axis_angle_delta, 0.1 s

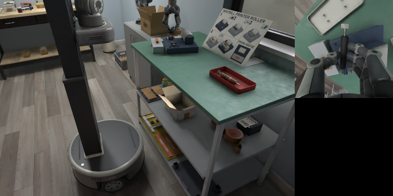R 635 268 1019, 0 0 -100, 84 -54 0, 15, tips 0 -20 175, 30 18 177, 0 18 178, -30 18 178. Base. Camera 33 -1204 1478, 21 79 -57, 96 -28 -3

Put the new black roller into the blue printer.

position: -0.8 -2.9 0.0; rotation: 0.00 0.00 1.00 8.5; gripper: 0.0; thumb: 0.0 2.1 -0.9; index: 0.0 -1.0 -0.4; middle: 0.0 -1.2 -0.5; ring: 0.0 -1.0 -0.4
